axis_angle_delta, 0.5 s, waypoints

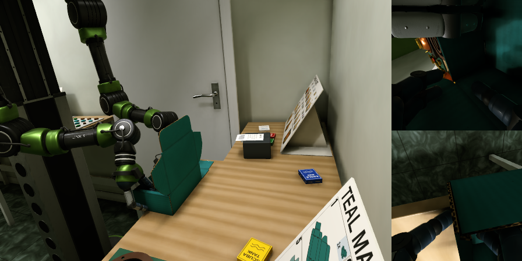R 455 -104 820, 27 10 -96, 6 99 12, 6, tips 0 -12 144, 12 11 145, -12 12 146. L 526 -68 880, 24 -87 -42, 34 49 -80, 34, tips 0 27 145, 12 -25 146, -12 -25 146. Base. Camera 894 -592 1247, -41 86 -31, 91 39 -13

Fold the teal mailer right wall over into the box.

right position: -0.6 0.0 -0.1; rotation: -0.56 -0.50 -0.66 0.1; gripper: 0.0; thumb: 0.0 0.2 -0.1; index: 0.0 0.2 0.1; middle: 0.0 -0.5 -0.2
left position: 0.5 0.0 0.0; thumb: 0.0 0.0 0.0; index: 0.0 0.0 0.0; middle: 0.0 0.0 0.0
base: 0.0 0.0 0.0
